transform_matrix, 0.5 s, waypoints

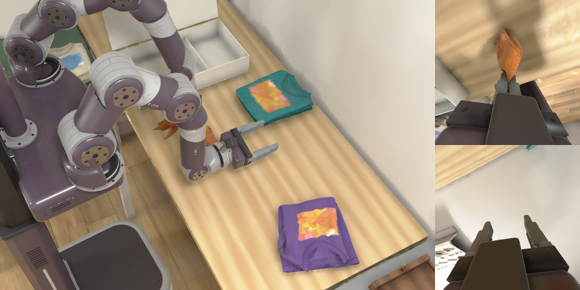R 526 -226 176, 100 -7 0, 7 98 21, 70. L 380 -31 124, 0 0 -100, -62 -78 0, 7. Base. Camera -82 -970 1313, 33 54 -78, 85 -52 0
right matrix: 0.011 0.068 0.998 0.526 0.210 0.975 -0.068 -0.226 -0.978 0.210 -0.004 0.176; gripper: 0.070
left matrix: 0.782 -0.624 0.002 0.380 -0.624 -0.782 0.001 -0.031 0.001 -0.003 -1.000 0.124; gripper: 0.007
base: 0.000 0.000 0.000

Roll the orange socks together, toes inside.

right matrix: 0.010 0.068 0.998 0.527 0.210 0.975 -0.069 -0.226 -0.978 0.210 -0.004 0.176
left matrix: 0.936 -0.352 0.002 0.394 -0.352 -0.936 0.001 -0.017 0.001 -0.002 -1.000 0.159; gripper: 0.006
